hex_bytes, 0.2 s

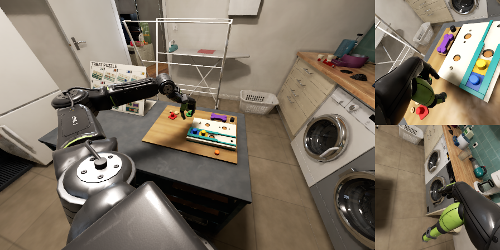R 474 162 -42, 0 100 0, 71 0 71, 96, tips 15 -12 123, 21 106 124, 4 106 125, -13 107 122, -28 104 102. L 4 403 522, 0 100 0, -78 0 -63, 22, tips 15 -21 124, 15 -72 126, 7 -44 72, -10 -40 63, -22 -39 58. Base. Head 45 42. Camera 507, 0 67 74, 100 0 0

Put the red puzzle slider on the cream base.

8008008008008008000008008008008008008008008008008008008008008008005C782E8008077FB80FC68800800800800800800800800800800800800800800800800800800800800
